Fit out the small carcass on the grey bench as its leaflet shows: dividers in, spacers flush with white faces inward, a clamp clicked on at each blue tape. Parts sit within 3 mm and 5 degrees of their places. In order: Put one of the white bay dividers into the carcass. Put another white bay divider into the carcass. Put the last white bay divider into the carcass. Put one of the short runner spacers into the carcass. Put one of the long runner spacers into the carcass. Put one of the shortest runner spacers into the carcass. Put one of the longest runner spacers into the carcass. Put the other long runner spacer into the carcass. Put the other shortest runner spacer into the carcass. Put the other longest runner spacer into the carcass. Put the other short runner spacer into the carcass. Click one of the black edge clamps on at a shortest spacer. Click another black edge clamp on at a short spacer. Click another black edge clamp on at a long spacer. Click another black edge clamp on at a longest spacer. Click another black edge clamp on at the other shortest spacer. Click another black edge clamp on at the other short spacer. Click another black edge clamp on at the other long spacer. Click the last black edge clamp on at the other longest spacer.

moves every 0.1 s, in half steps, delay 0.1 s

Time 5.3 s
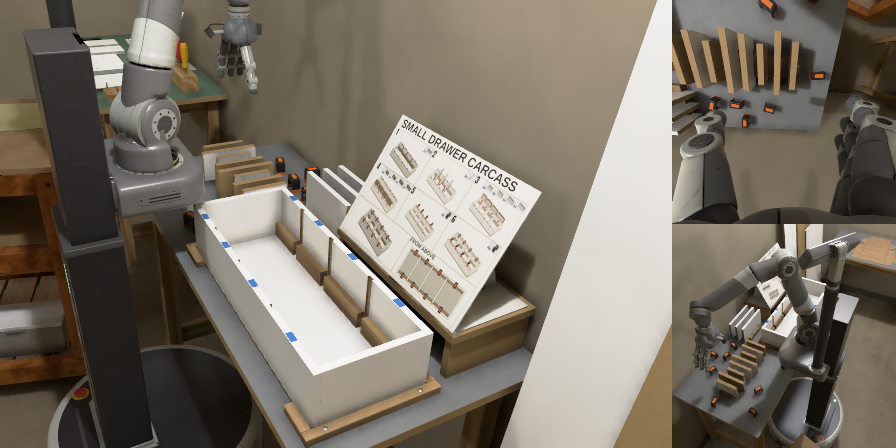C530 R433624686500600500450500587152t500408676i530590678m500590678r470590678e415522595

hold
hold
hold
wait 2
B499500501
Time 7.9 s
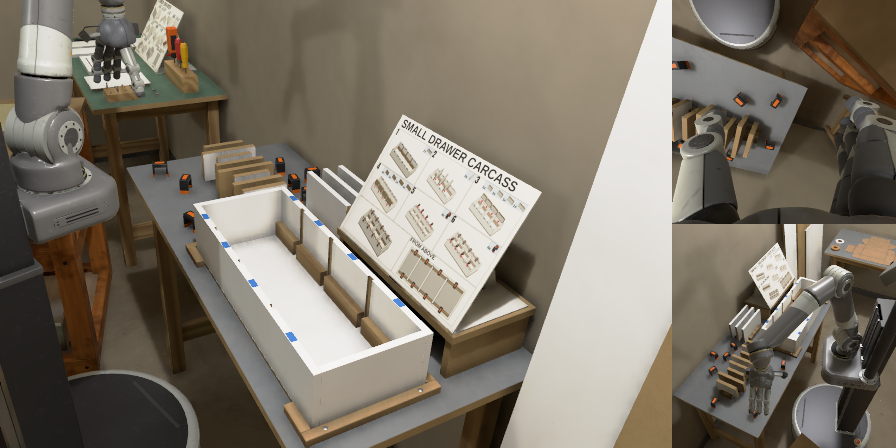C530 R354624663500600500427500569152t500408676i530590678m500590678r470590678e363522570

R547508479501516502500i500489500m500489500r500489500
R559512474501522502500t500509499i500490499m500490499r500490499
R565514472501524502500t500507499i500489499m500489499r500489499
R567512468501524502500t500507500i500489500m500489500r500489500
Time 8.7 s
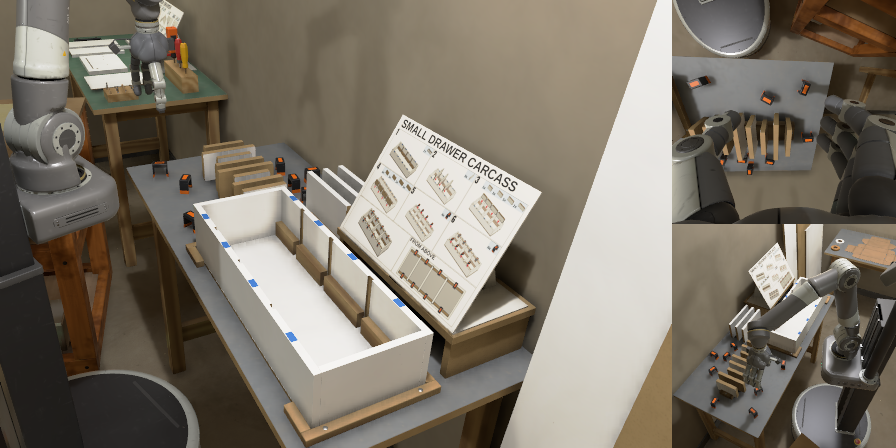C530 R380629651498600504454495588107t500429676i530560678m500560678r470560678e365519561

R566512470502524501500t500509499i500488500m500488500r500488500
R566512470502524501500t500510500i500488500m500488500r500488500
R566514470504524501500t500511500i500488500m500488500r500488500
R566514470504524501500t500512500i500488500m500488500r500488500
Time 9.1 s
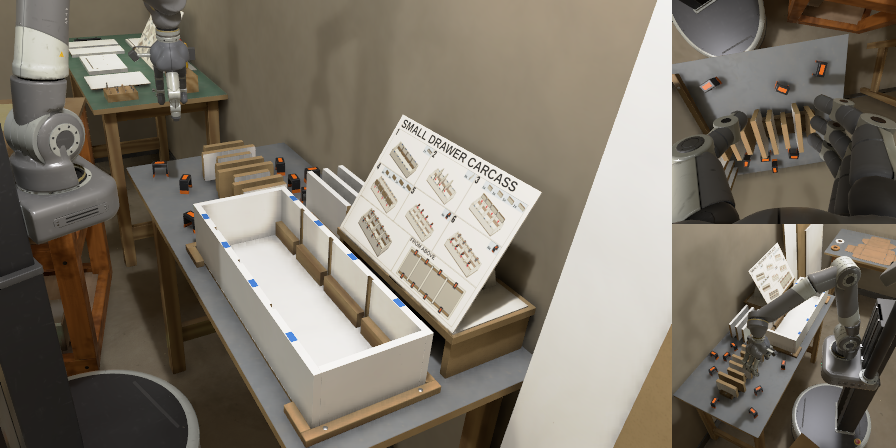C530 R395632645498600506471493595084t500439676i530546678m500546678r470546678e366518558

R568512471502524499500t500511500i500488500m500488500r500488500
R567512473502524499500t500511500i500488500m500488500r500488500
R566512470502524501500t500512500i500488500m500488500r500488500
R566512470504524501500t500512500i500488500m500488500r500488500
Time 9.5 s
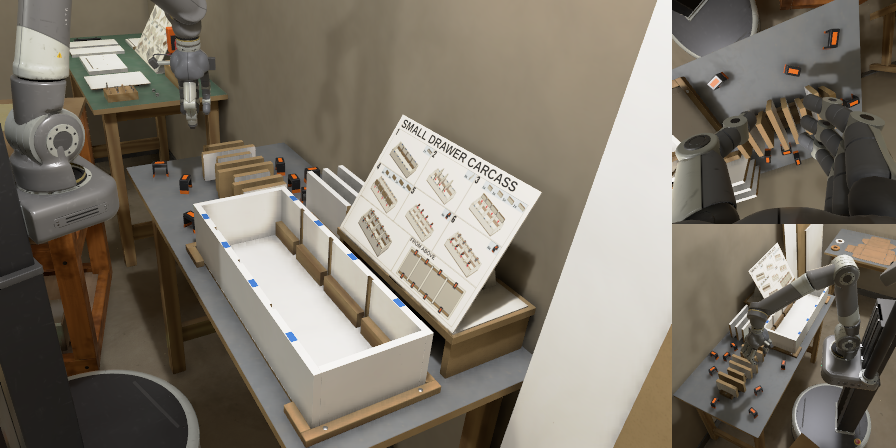C530 R410635638499600509490491599057t500451676i530531678m500531678r470531678e368518557

R566514470504524499500t500512500i500495500m500495500r500495500
R566514470502524499500t500512500i500495500m500495500r500495500
R566514470502524499500t500512500
R568512471502524499500t500512500i500498500m500498500r500498500
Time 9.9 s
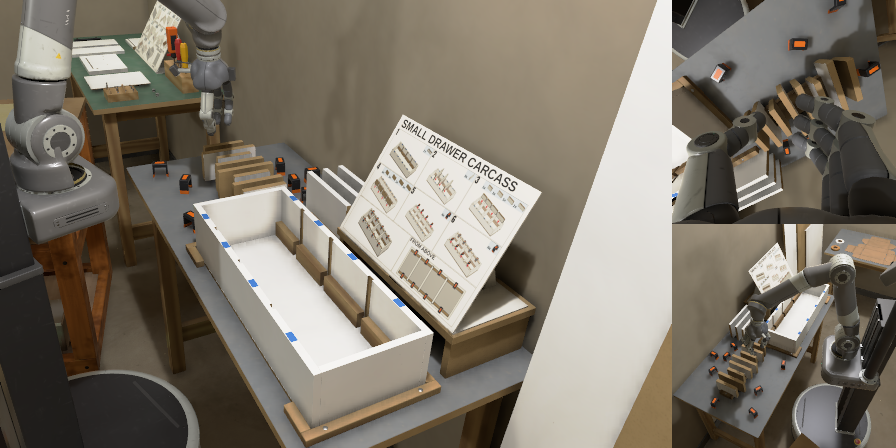C530 R425638632500599512508488599035t500465676i530523678m500523678r470523678e372519557

R568512471502524499500t500503499i500497499m500497499r500497499
R566514470502524499500t500510496i500494498m500494498r500494498
R565514472505524497500t500502500i500499500m500499500r500499500
R566512470505524497500t500511497i500496499m500496499r500496499
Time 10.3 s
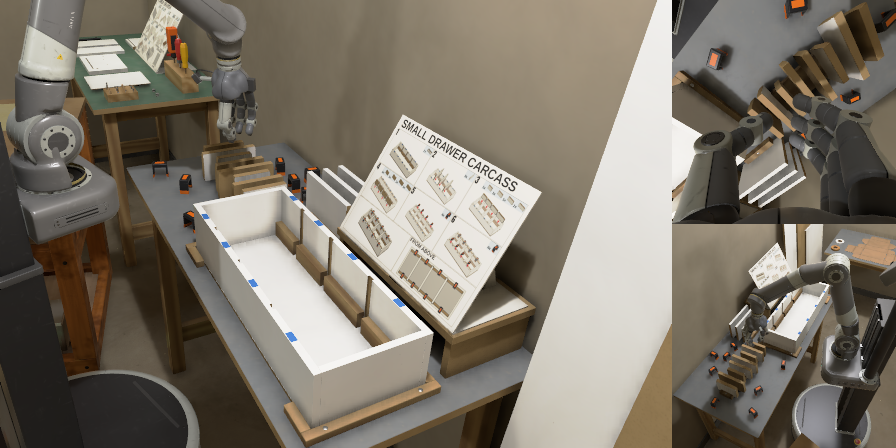C530 R440641625503599514527486595021t500474674i530518677m500518677r470519677e376520558

R566512470502524499500t500517495i500493498m500493498r500493498
R568512471502524499500t500499501i500502501m500502501r500502501
R565514472503524497500t500495503i500505502m500505502r500505502
R565512472503524497500i500507502m500507502r500507502
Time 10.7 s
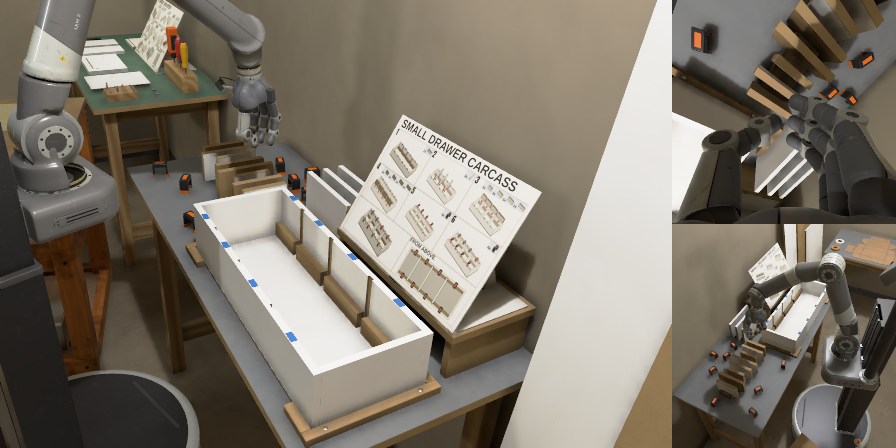C530 R455644619507599515544483588010t500483673i530516677m500516677r470516677e382522560

R565512472502524499500
R568512471503524497500
R566514470503524497500
R564514470503524497500
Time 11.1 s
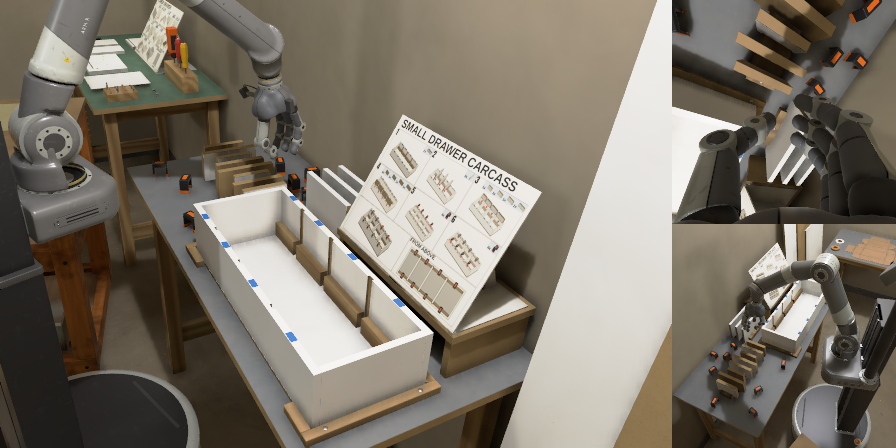C530 R469647613511598515558481579021t500477676i530522678m500522678r470522678e389525562

R565514472503524497500
R565514472503524497500
R566512470501524496500
R565512472501524496500
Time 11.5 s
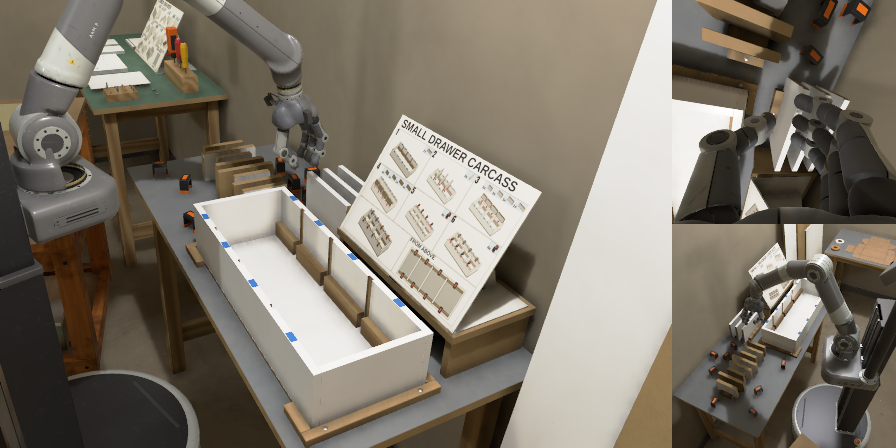C530 R485650606516598515573479565022t500477676i530522678m500522678r470522678e397529564

R563512473503522497500
R559512474503520497500
R544508481501516496500
R528506489501512498500
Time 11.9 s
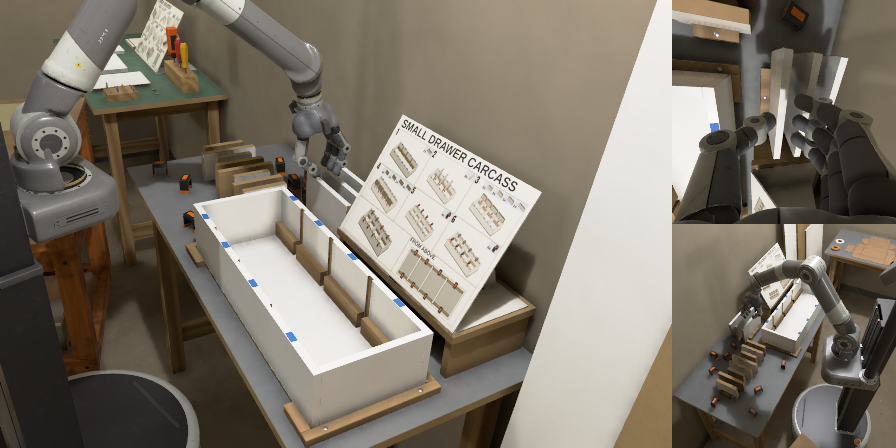C530 R499653600519597513582477552022t500477676i530522678m500522678r470522678e404533566

R514502493501506498500
hold
hold
hold
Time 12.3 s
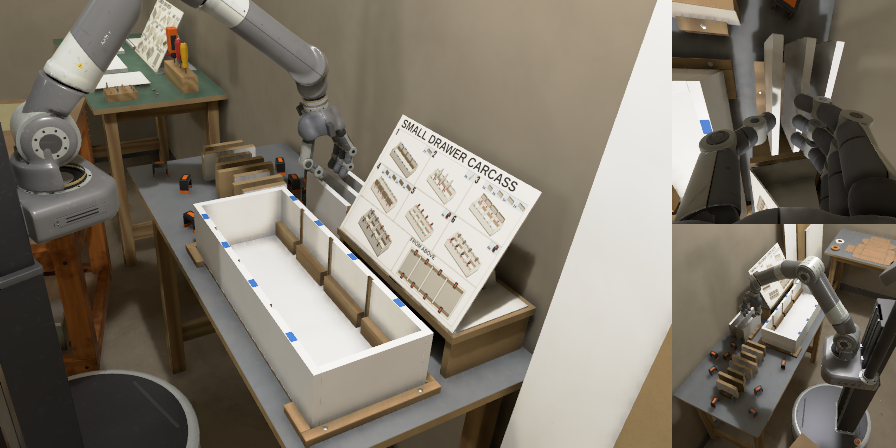C530 R502653599521597512584476549022t500477676i530522678m500522678r470522678e406535566

hold
hold
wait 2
R498520499
R499538498
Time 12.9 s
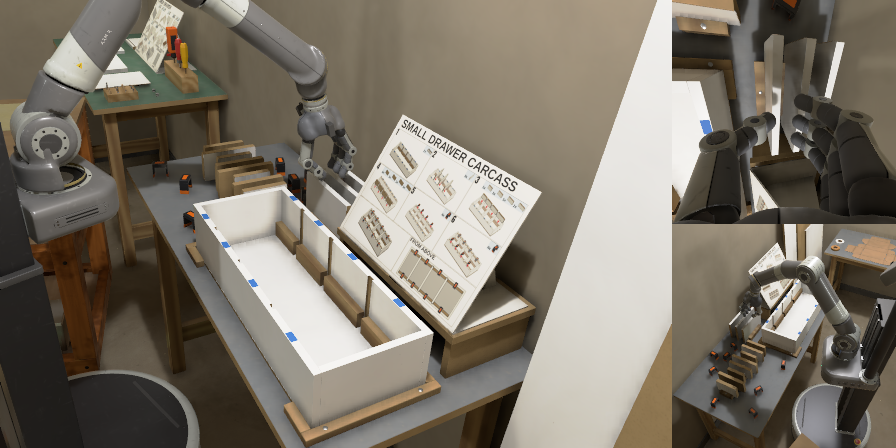C530 R502653599521597512584476549022t500477676i530522678m500522678r470522678e406535566

R499546498
R499546498t500504500i500495500m500495500r500495500
R499540498t500505500
R501536498t500505500i500494500m500494500r500494500
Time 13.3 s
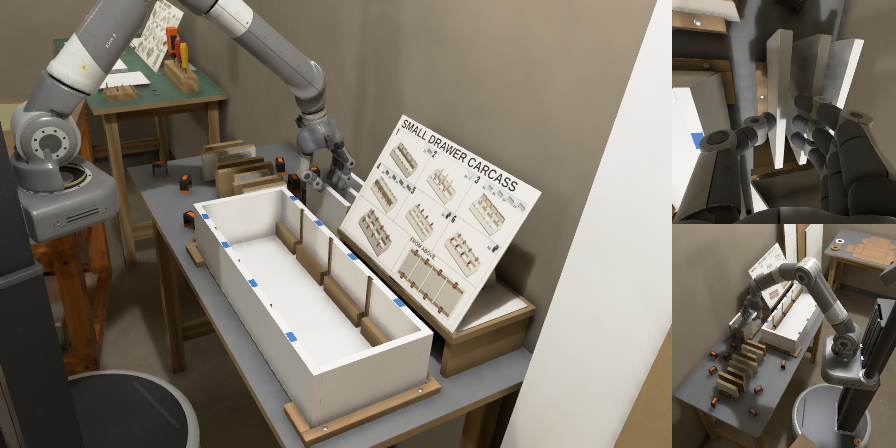C530 R501663598521597512584476549021t500477676i530521678m500521678r470521678e410538568

R500522500t500505500i500494500m500494500r500494500
Rt500499500i500498500m500494500r500494500
R498502499t500504499i500498499m500498499r500498499
R500504500t500513495i500494497m500495497r500495497
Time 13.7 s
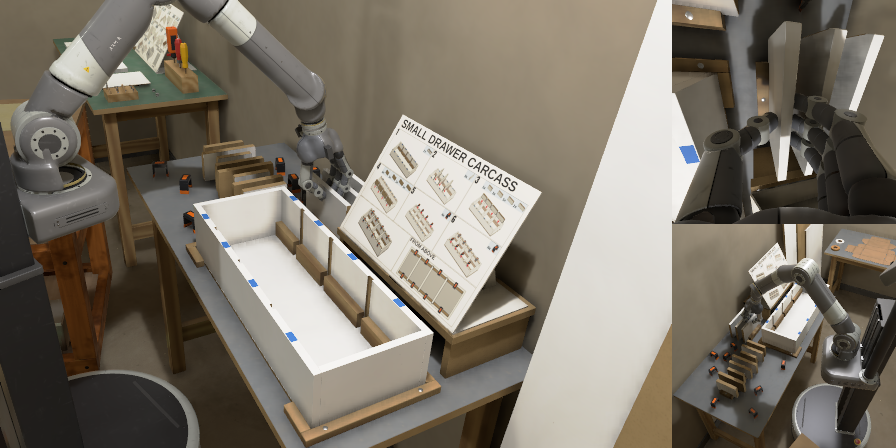C530 R501667598521597512584476549012t500480676i530516679m500516679r470516679e412539568

Rt500521491i500491496m500492496r500492496
Rt500521491i500489496m500490496r500490496
Rt500520491m500489496r500489496
hold
R500496500
R500474500
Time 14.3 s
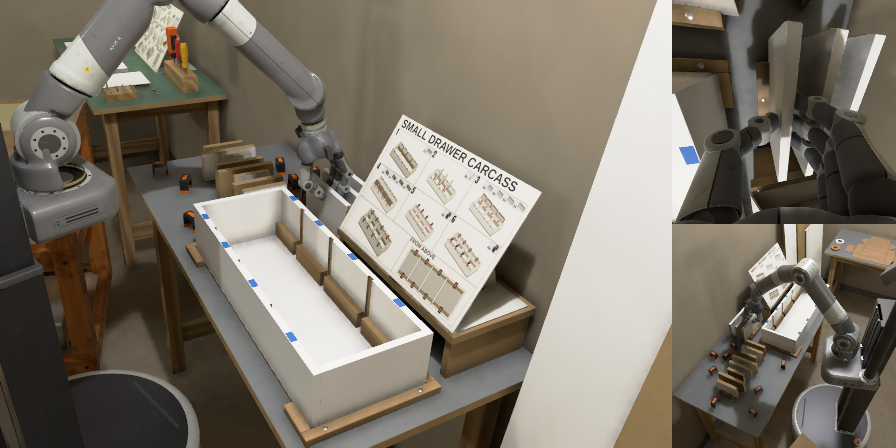C530 R501668598521597512584476549010t500482675i530516678m500515678r470515678e412540568

R500446500
R500416500
R500398500
R500392500500502500500
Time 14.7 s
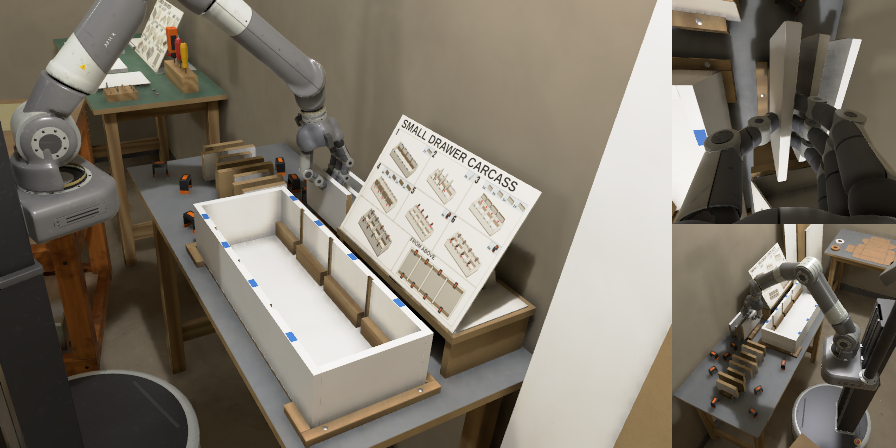C530 R501657598521597513584476549010t500482675i530515678m500515678r470515678e408536567

R497394497500504500500
R490406489499512502500
R483420477498522501500
R477450471498530501500
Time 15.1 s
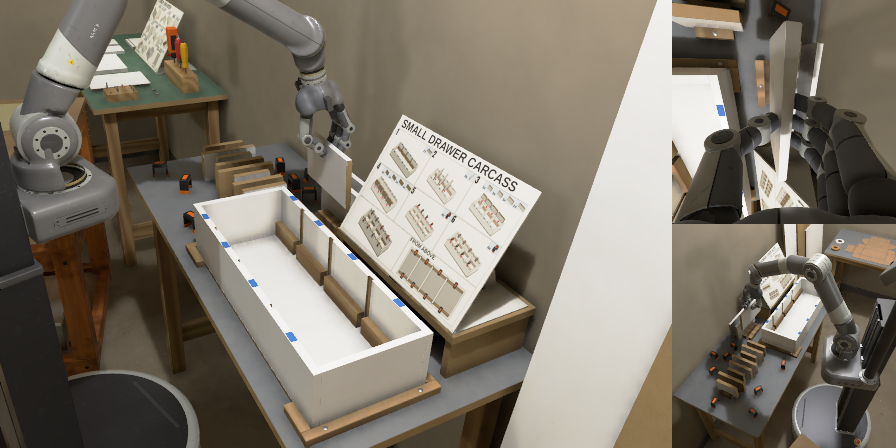C530 R500635597522597512586475545010t500482675i530515678m500515678r470515678e398529563

R472476466499534502500
R470490465499534502500
R471492463499536502500
R468494465499536502500
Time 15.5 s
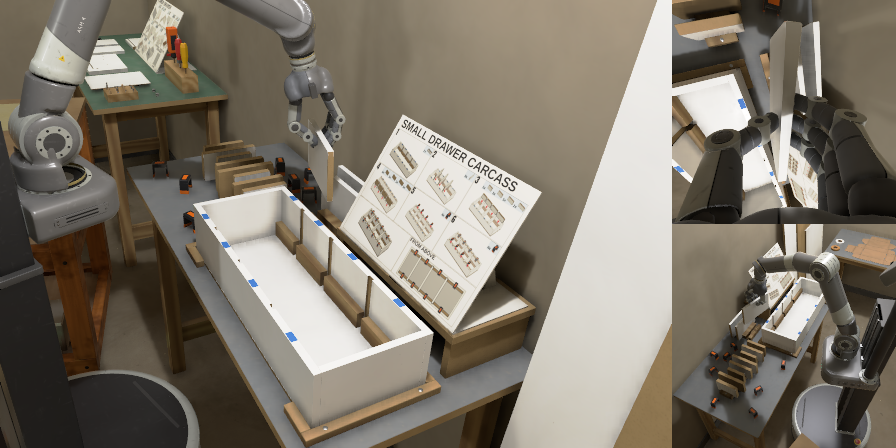C530 R494628590523597506595476523010t500482675i530515678m500515678r470515678e390525560

R470496465499536502500
R471496463499536502500
R470498465499536502500
R470498465499534502500
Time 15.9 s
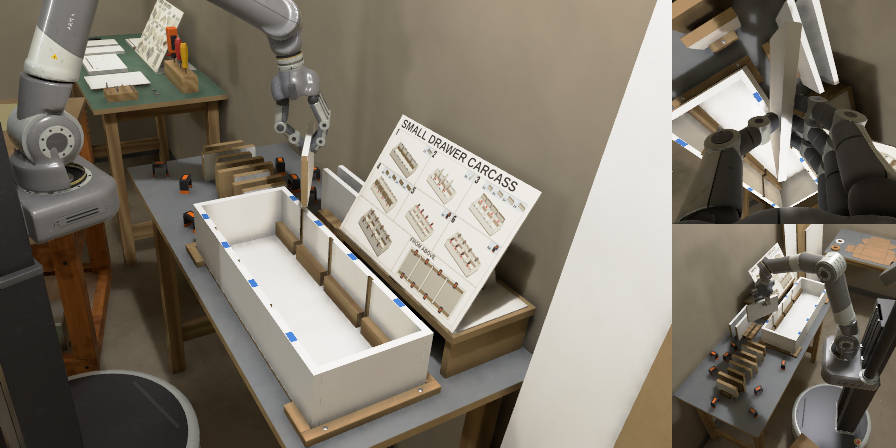C530 R488628581523597499597477495010t500482675i530515678m500515678r470515678e384522558

R470498465499534502500
R470500465499536502500
R472500464499536502500
R472500466499534502500
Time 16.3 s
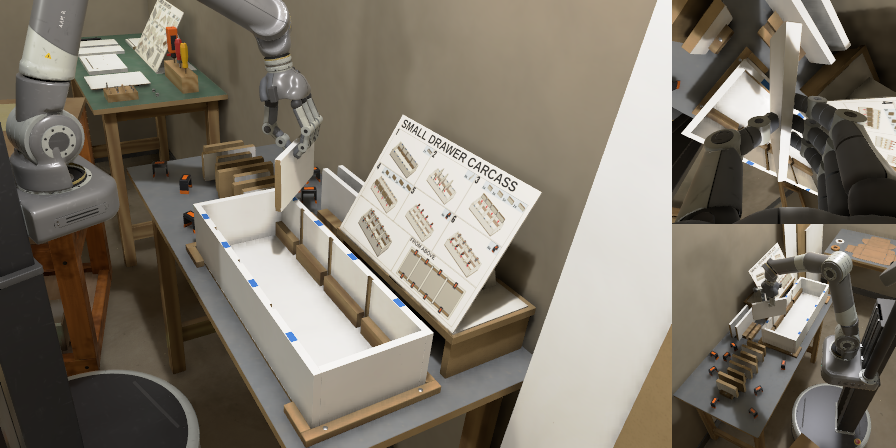C530 R481628573521598494592478468010t500482675i530515678m500515678r470515678e379520555

R471502463499536502500
R470502465499536502500
R470502465499534502500
R472502466499534502500
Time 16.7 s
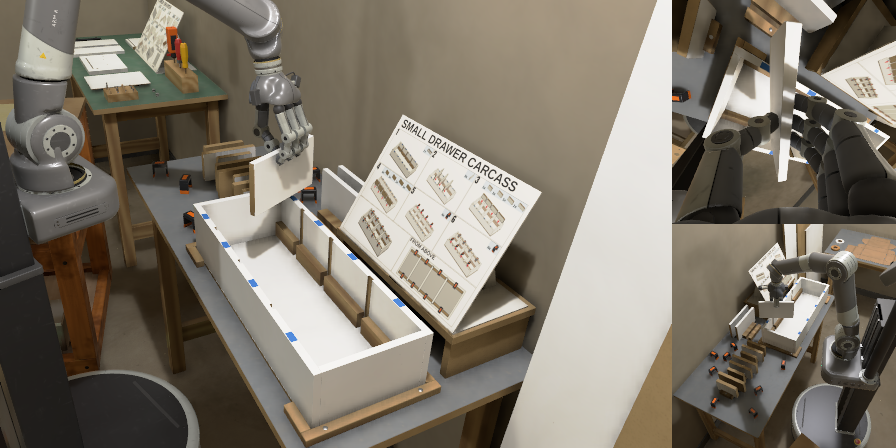C530 R474628565517598488580479444010t500482675i530515678m500515678r470515678e376519552

R471504463499536502500
R472504466500536500500
R472504466500534500500
R477504471499528502500
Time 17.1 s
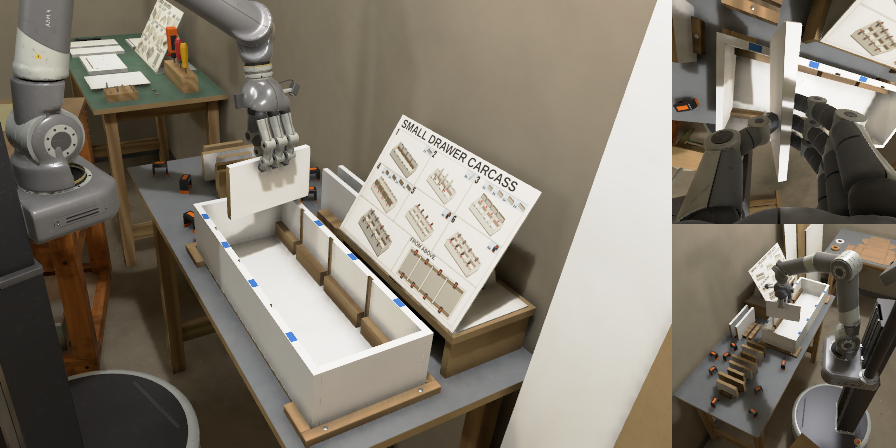C530 R468630557513598485562480424010t500482675i530515678m500515678r470515678e373518548

R484502481499518502500
R492500492500510500500
hold
hold
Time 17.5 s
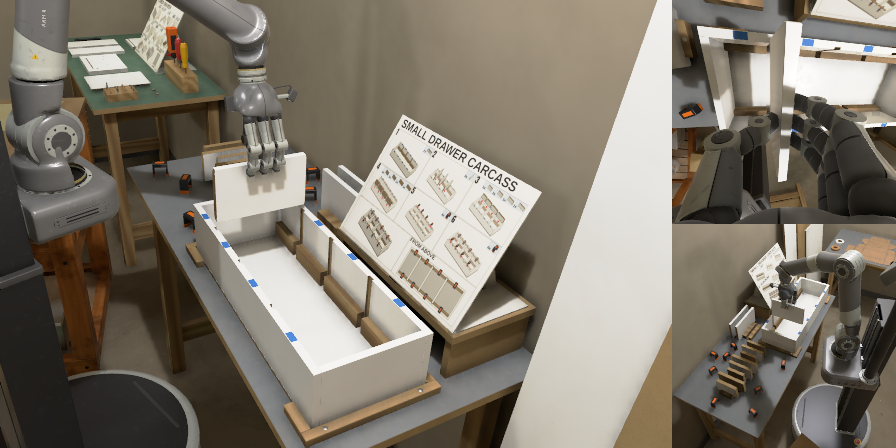C530 R464630552510598483549480415010t500482675i530515678m500515678r470515678e371517546

hold
R498508499499502498500
R494518498499502496500
R496518499499502496500
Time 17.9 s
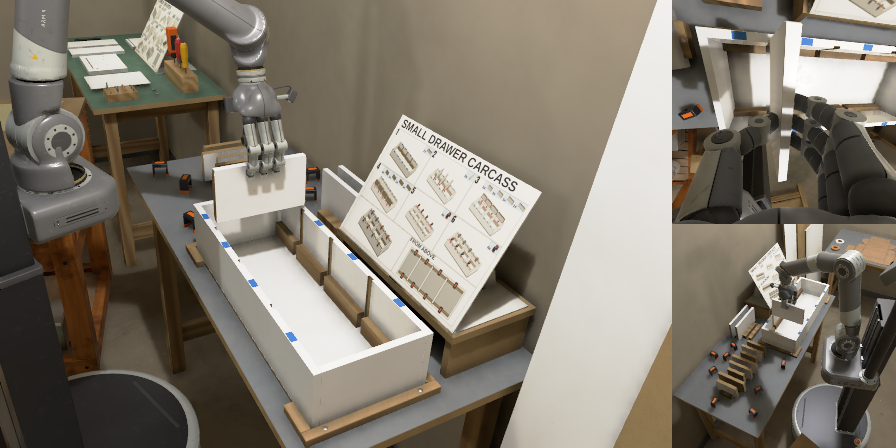C530 R464631552511598482549479415010t500482675i530515678m500515678r470515678e371517546

R498512499
R498508499
R498508499
R500512500
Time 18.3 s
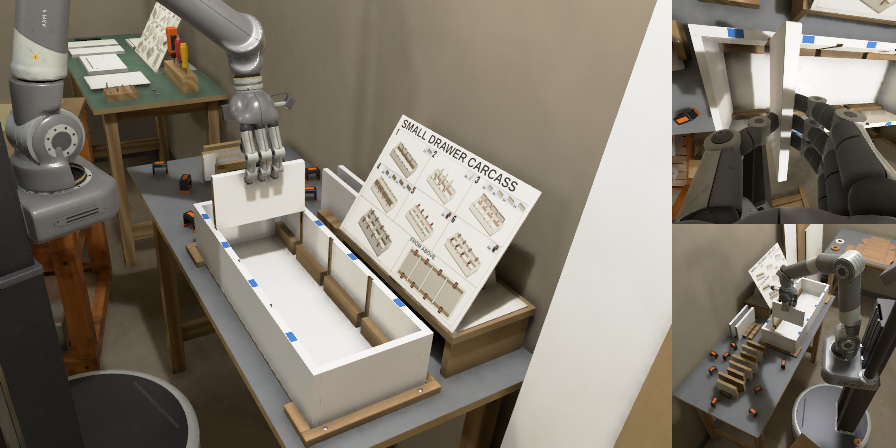C530 R463635552512598482547478415010t500482675i530515678m500515678r470515678e371517547

R503514503499500504500
R503510503
hold
hold
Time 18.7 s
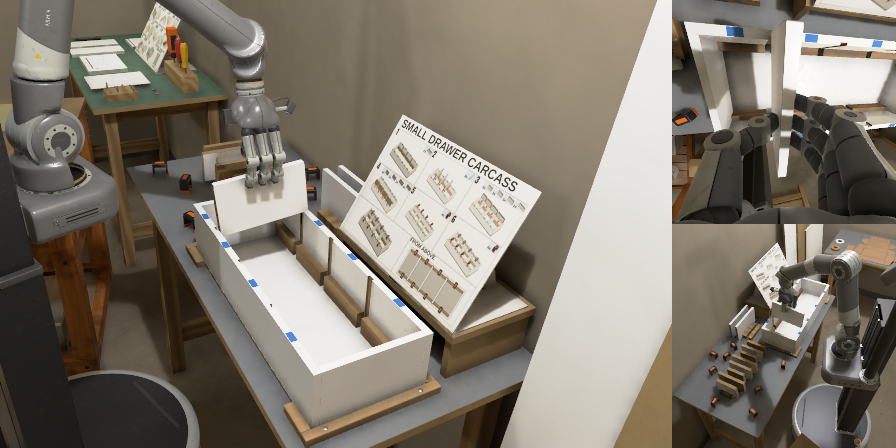C530 R464638552511598482548479415009t500483675i530515678m500515678r470516678e374518549

hold
R500484500
R501468498
R502462499
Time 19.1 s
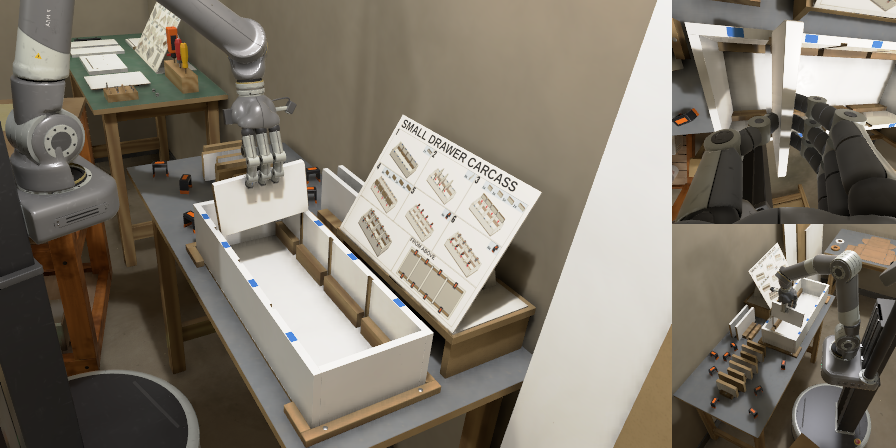C530 R464637552511598482548479415009t500483675i530515678m500515678r470516678e373518549

R501468498
R500482500
R500492500
hold
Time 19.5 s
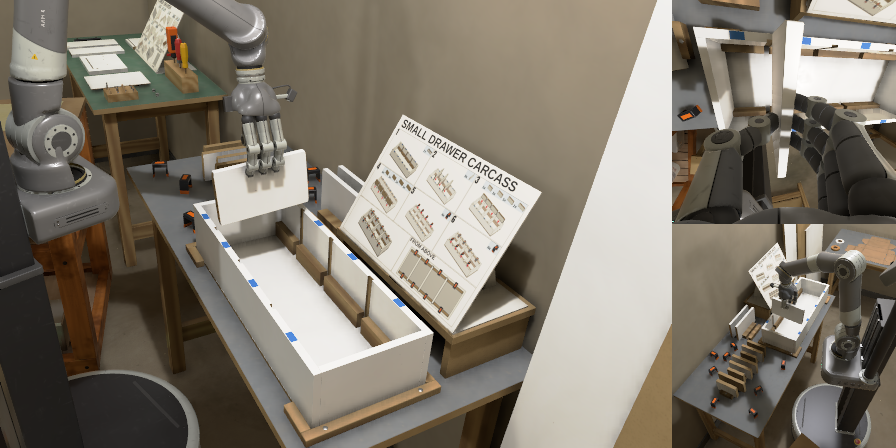C530 R464630552511598482548479415009t500483675i530515678m500515678r470515678e371517546

hold
hold
R499508502500498506500
R501520504501498513500
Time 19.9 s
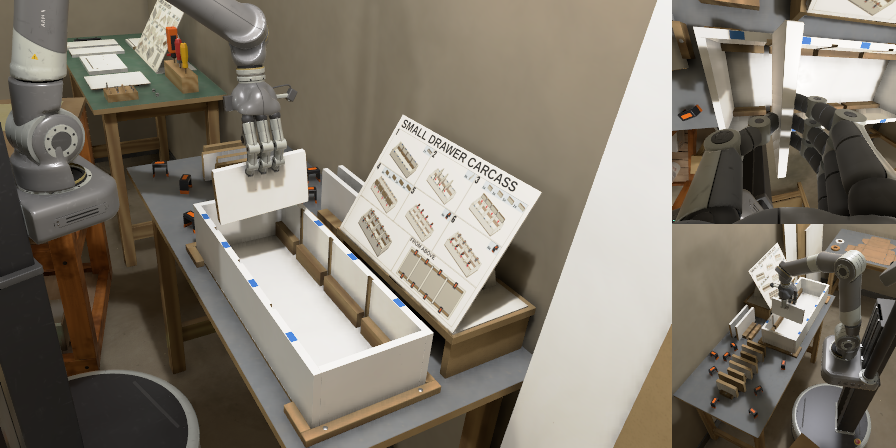C530 R464630552511598481548479415009t500483675i530515678m500515678r470515678e371517546

R503520505
R500512500
R495508497
R497508497
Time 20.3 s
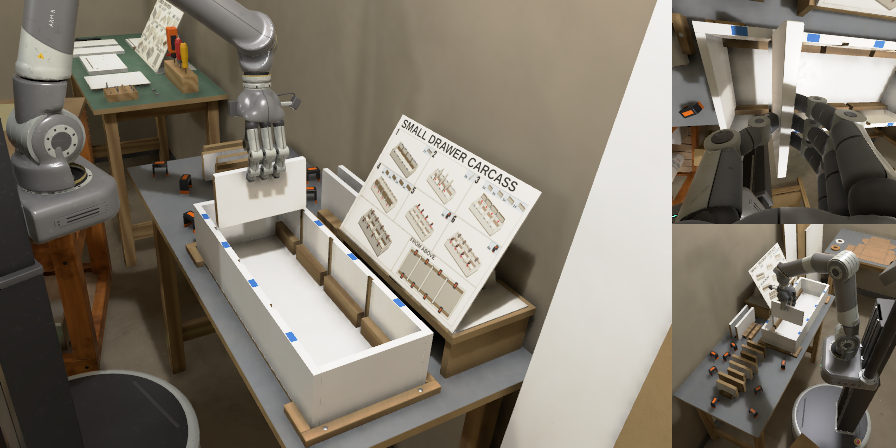C530 R464634553505598482550482415009t500483675i530515678m500515678r470515678e375519551

R501512502499500502500e508504517
R503514503499500504500
R503510503
hold
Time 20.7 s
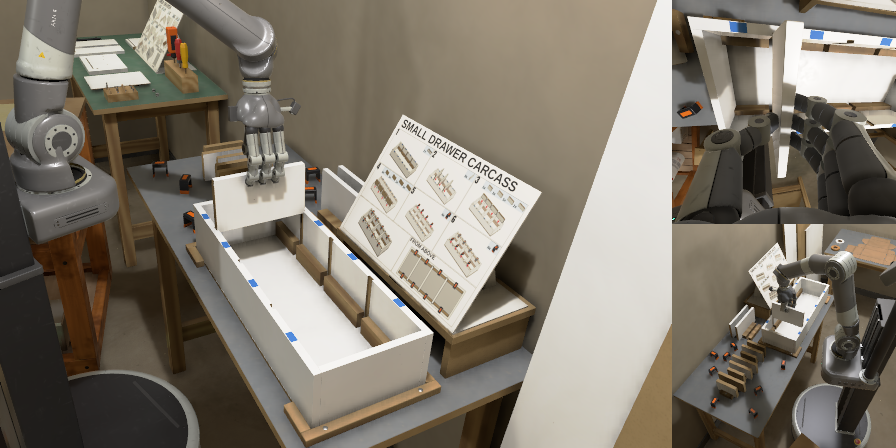C530 R464637553504598481550482415009t500483675i530515678m500515678r470515678e377519554

hold
hold
R500518500
R500542500
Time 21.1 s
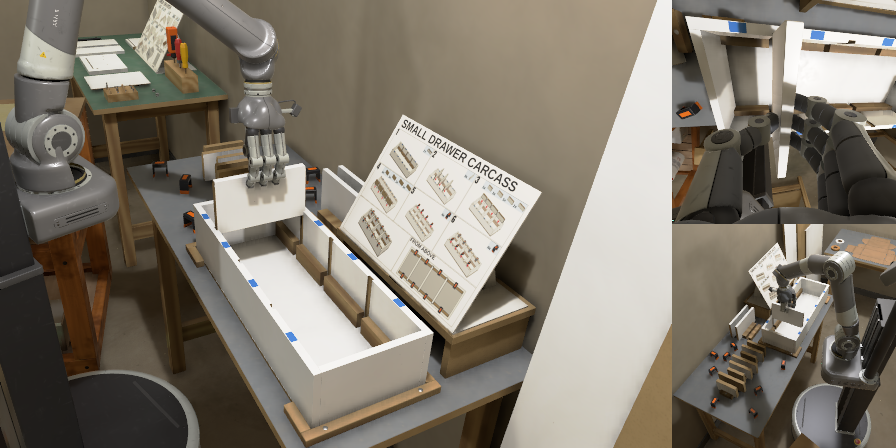C530 R464638553504598481550482415009t500483675i530515678m500515678r470515678e377520554

R502560501
R500566500
R500570500r500488495
R501568498502500499500
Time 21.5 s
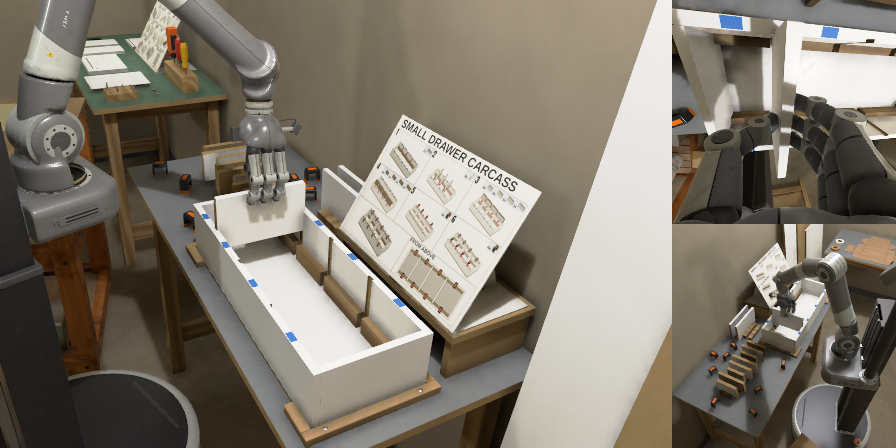C530 R464648553503598481550482415009t500483675i530515678m500515678r470515678e384522560

R501558498
R501546498
R500534500
R500526500t500515494i500492497m500492497r500491497
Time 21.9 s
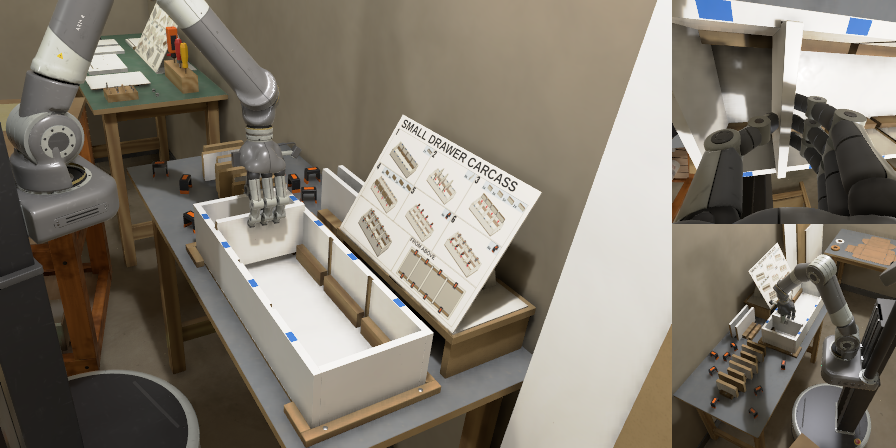C530 R464664553503598482550483415009t500482675i530515678m500515678r470515678e391527566

R500512500t500505498i500497499m500497499r500497499
Rt500499500i500501500m500501500r500501500
Rt500498500i500502500m500502500r500502500
Rt500497500i500503500m500503500r500503500
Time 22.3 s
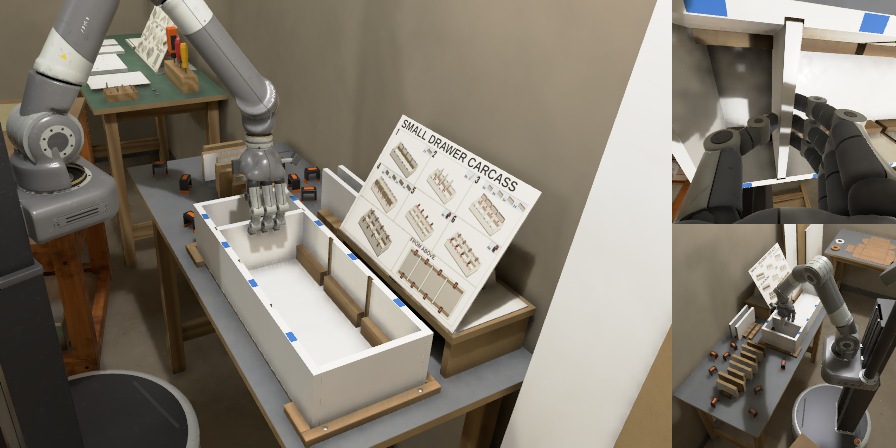C530 R464667553504598482550483415011t500482676i530516678m500516678r470516678e394528567

Rt500496500i500504500m500504500r500504500
Rt500495500i500505500m500505500r500505500
Rt500497500
Rt500498500
hold
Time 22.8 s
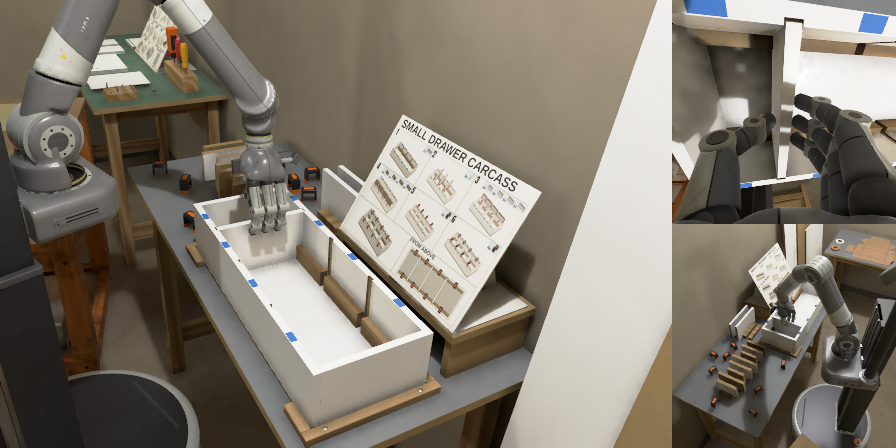C530 R464667553504598482550483415021t500476676i530521679m500521678r470521678e393528567

hold
hold
R500472500
R501444502500498500500
R504430507500494500500
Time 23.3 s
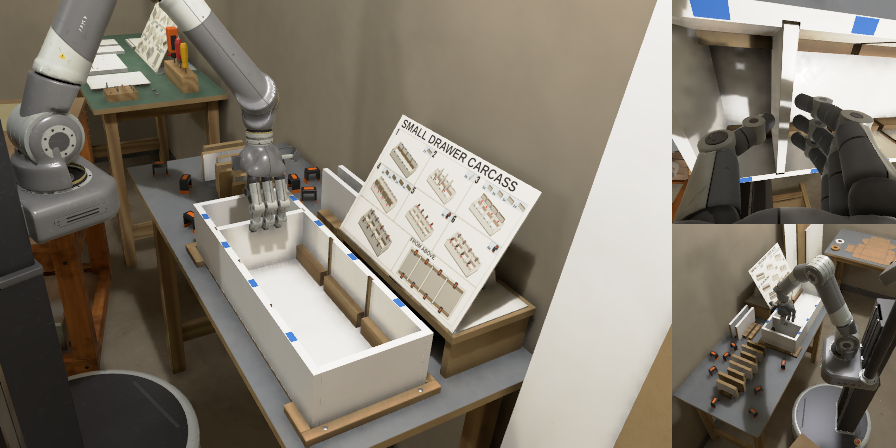C530 R465663553504598482550483415024t500475676i530522679m500522678r470522678e392527566

R510434515498488499500
R523460529498478499500
R533486538500468500500t500501500i500499500m500499500r500499500
R539500541500464500500
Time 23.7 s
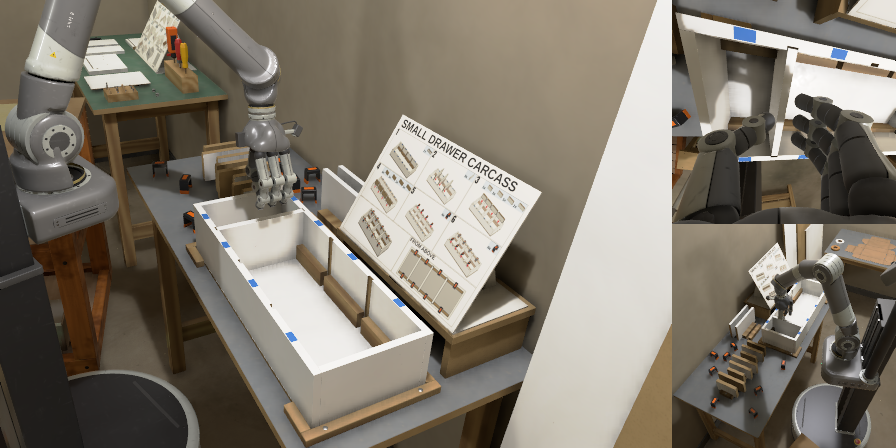C530 R468652557507598483561482423024t500475676i530522679m500522678r470522678e385523562

R539502541499462498500
R539502541499462496500
R538500543501464496500
R539500541501464498500
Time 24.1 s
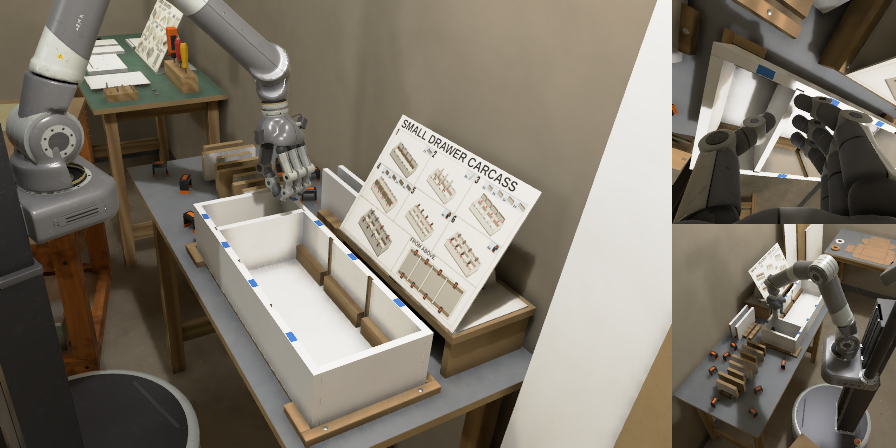C530 R477652567513598485580480444022t500476676i530521678m500521678r470521678e389525565

R539500541501462498500
R539502541503462497500
R537502541503464497500
R539500541502464499500
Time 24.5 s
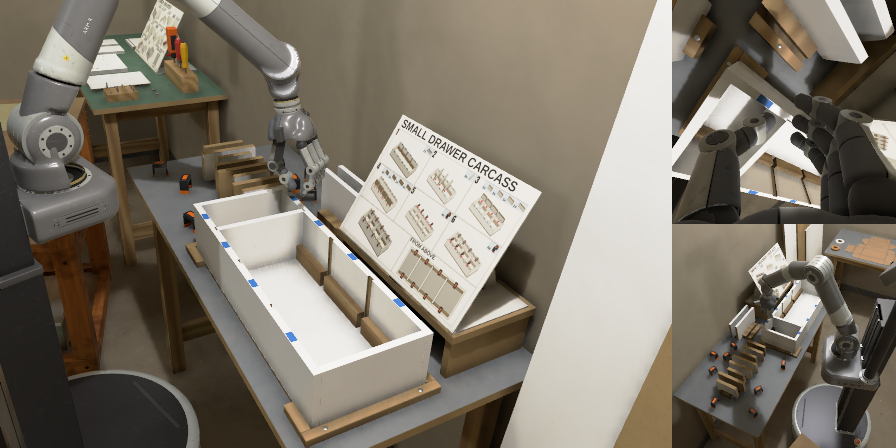C530 R485652575518598489592480466022t500476676i530521678m500521678r470521678e393528566

R539500541502464499500
R539502541503464497500
R539500541503462497500
R539500539503462497500
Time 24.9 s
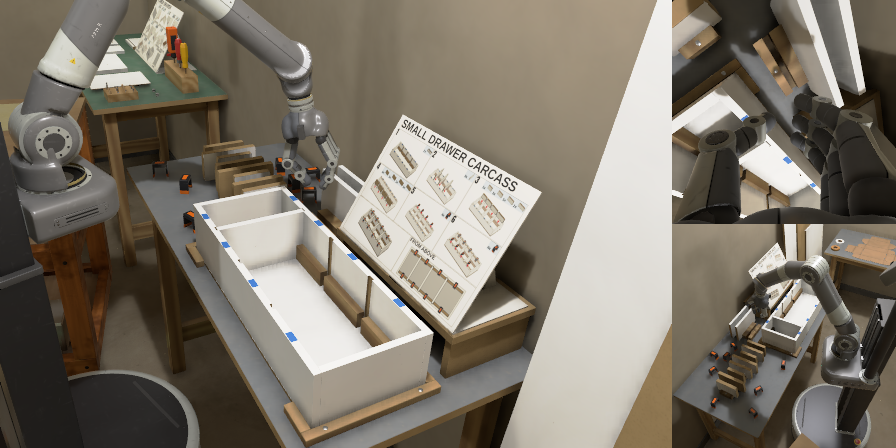C530 R495653586521598497598479496022t500476676i530521678m500521678r470521678e399531567

R539500539503464497500
R537502539502464499500
R539500541502464499500
R541502542502464499500
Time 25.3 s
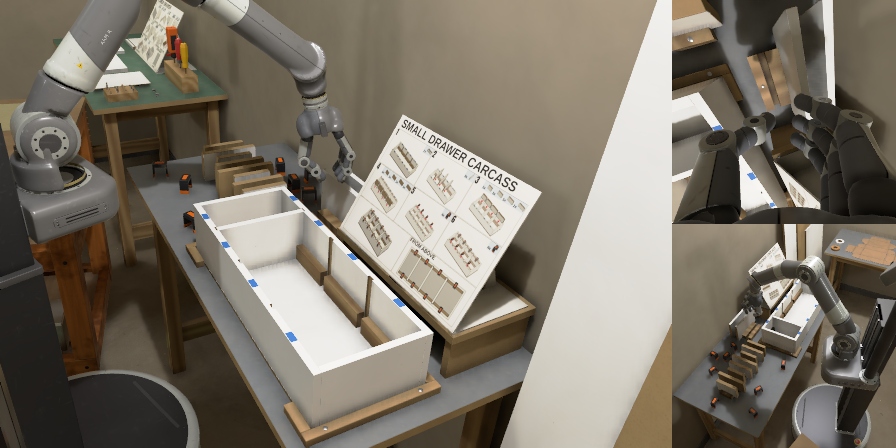C530 R503653595522597504595478524022t500476676i530521678m500521678r470521678e406535566

R537502539502464499500
R531500531502470499500
R523500523502480499500
R511500511502490499500
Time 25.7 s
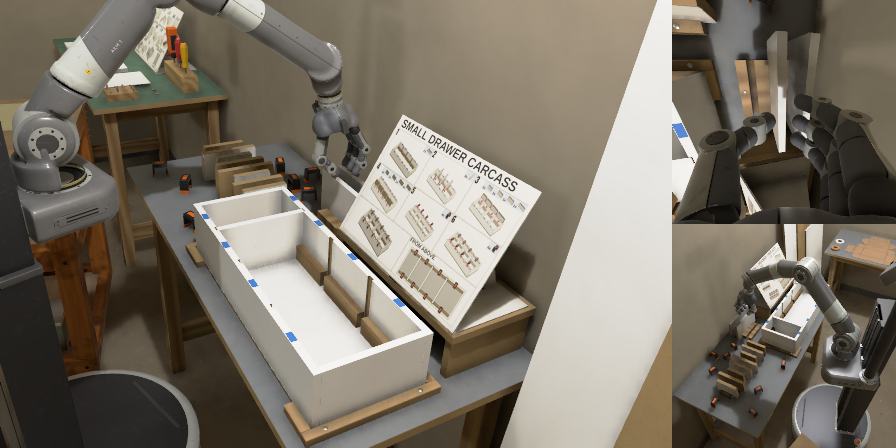C530 R510653603521597510586477545022t500476676i530521678m500521678r470521678e414540565

hold
hold
hold
hold
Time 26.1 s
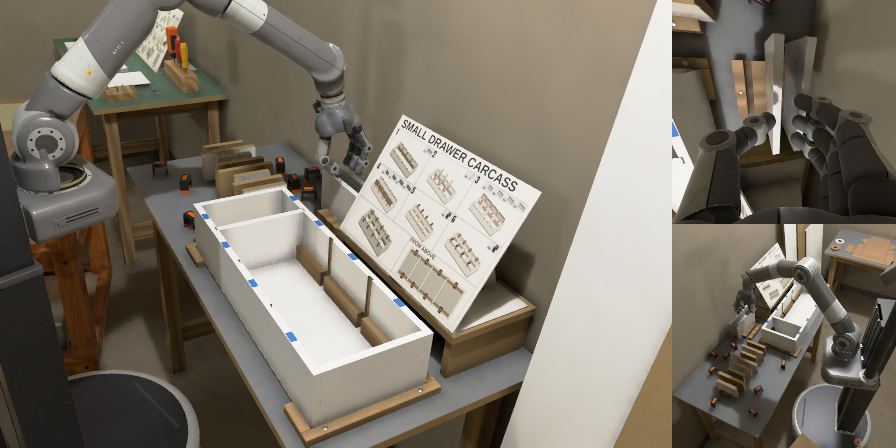C530 R512653604521597512584476548022t500476676i530521678m500521678r470521678e415541565

R500518500
R498536499
R498546499500498500500
R501546498t500504500i500495500m500495500r500495500
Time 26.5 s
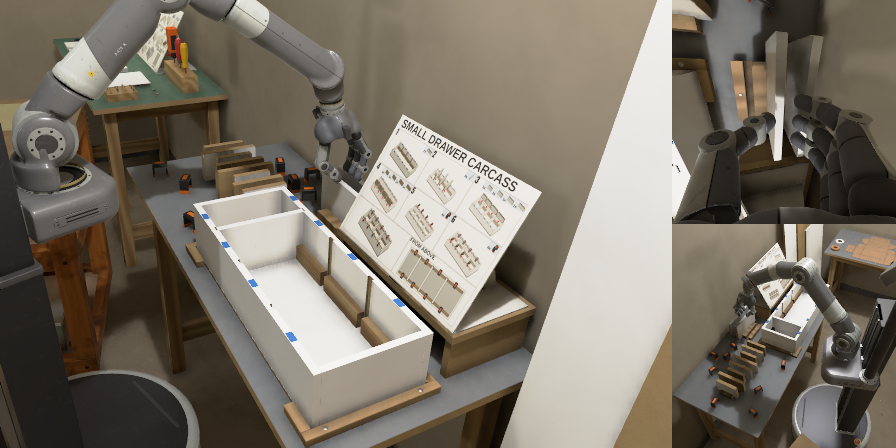C530 R512658604521597512584476548022t500476676i530521678m500521678r470521678e417542565

R501540498t500505500i500494500r500494500
R498534499t500505500i500494500m500494500r500494500
R498520501t500505500i500494500m500494500r500494500
R500508500t500499500i500499500m500494500r500499500
